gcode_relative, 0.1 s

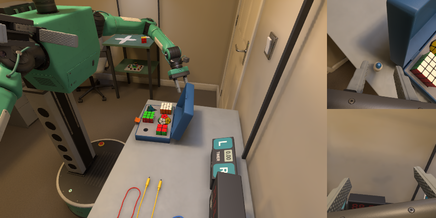R 440 -439 582, 100 -6 -7, -3 -93 36, 110. L 578 209 119, 39 -46 -80, -76 -65 1, 44. Base. Camera 680 -664 660, -19 77 -61, 97 23 -1

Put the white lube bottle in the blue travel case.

T2 G91 G1 X0.4 Y-0.1 Z-4.4
